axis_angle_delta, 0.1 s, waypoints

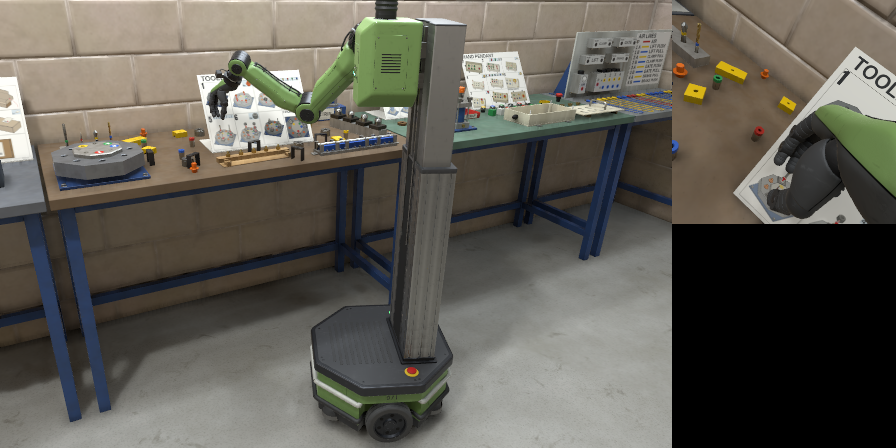R 574 -383 1005, 7 5 -100, 58 -81 0, 27, tips 15 26 124, 24 68 125, 6 67 125, -10 40 66. Base. Camera 369 1642 1472, -11 -91 -41, -99 10 3

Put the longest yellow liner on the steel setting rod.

position: 0.0 0.0 0.0; rotation: -0.23 -0.94 -0.24 0.3; gripper: 2.6; thumb: 0.0 0.0 0.0; index: 0.0 0.0 0.0; middle: 0.0 -0.1 0.0; ring: 0.0 0.1 0.0
base: 6.0 0.0 0.5
